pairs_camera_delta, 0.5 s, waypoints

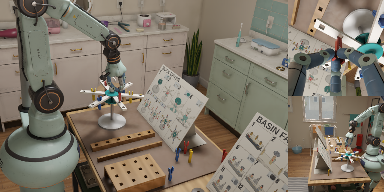R -114 -33 1400, 12 81 58, -46 -47 75, 6, tips 0 -11 146, 9 5 147, -10 5 147. Base. Camera 910, 6 -88 -48

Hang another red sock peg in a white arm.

position x=+0 y=+12 z=+7 rotation rx=+1.9 ry=-1.6 rz=+1.5 grip=-6 thumb thumb_x=+0 thumb_y=+3 thumb_z=-1 index index_x=-5 index_y=-1 index_z=-2 middle middle_x=+5 middle_y=-3 middle_z=-3
